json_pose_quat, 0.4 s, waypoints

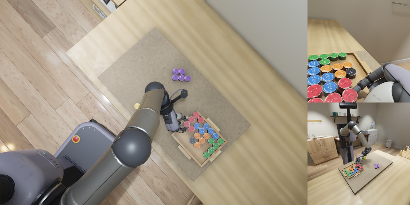R 488 -288 55, 36 -53 -77, -82 -57 0, 10, tips 13 23 104, 13 54 105, 6 38 52, -9 36 47. Base. Camera 381 -213 998, 11 8 -99, 61 -79 1
{"arm": {"position": [0.488, -0.288, 0.055], "rotation": [0.159, 0.833, -0.438, 0.298], "gripper": 0.010, "thumb": [0.013, 0.023, 0.104], "index": [0.013, 0.054, 0.105], "middle": [0.006, 0.038, 0.052], "ring": [-0.009, 0.036, 0.047]}, "base": [0.000, 0.000, 0.000]}

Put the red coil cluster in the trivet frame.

{"arm": {"position": [0.486, -0.295, 0.055], "gripper": 0.000, "thumb": [0.014, 0.035, 0.101], "index": [0.014, 0.043, 0.102], "middle": [0.006, 0.037, 0.053], "ring": [-0.009, 0.035, 0.048]}}
